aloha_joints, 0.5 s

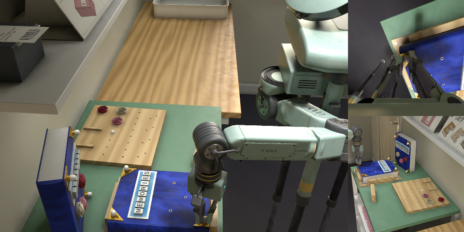R joints -113 107 79 95 72 99 -58, 457 454 104, 0 1 -100, 95 -30 0, 11. Torso joints 601. Base. Camera 473 1080 867, 8 -81 -58, -100 -10 -1
[-1.972, 1.864, 1.371, 1.658, 1.265, 1.733, -1.006, 0.09, 0.601, 0.000, 0.000, 0.000]

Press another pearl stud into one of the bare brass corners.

[-1.971, 1.848, 1.388, 1.669, 1.277, 1.718, -1.011, 0.00, 0.600, 0.000, 0.000, 0.000]
